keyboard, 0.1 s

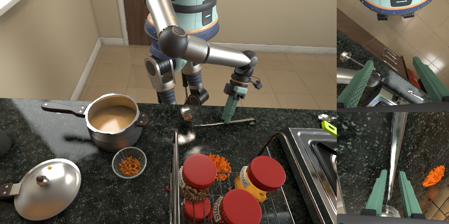R 248 602 484, -19 87 -45, 7 -45 -89, 24. L 260 222 780, 0 100 0, 72 0 70, 80. Camera 1480, 3 76 65, 100 -4 0

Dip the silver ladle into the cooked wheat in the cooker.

R> f2 s1
